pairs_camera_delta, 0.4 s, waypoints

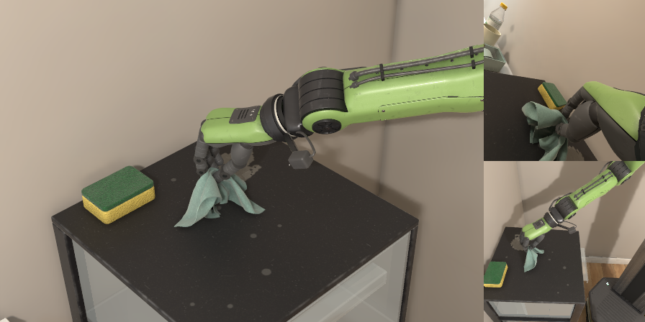R -40 17 1181, -24 63 73, -93 -37 1, 0, tips 18 41 123, 22 57 126, 3 48 126, -12 47 122. Camera 768, -2 -81 -58

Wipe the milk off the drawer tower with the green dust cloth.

position x=-14 y=+2 z=+63 rotation rx=-0.2 ry=+2.6 rz=+3.1 thumb thumb_x=-1 thumb_y=+14 thumb_z=-5 index index_x=-1 index_y=-11 index_z=-4 middle middle_x=+1 middle_y=-6 middle_z=-3 ring ring_x=+0 ring_y=+1 ring_z=+0
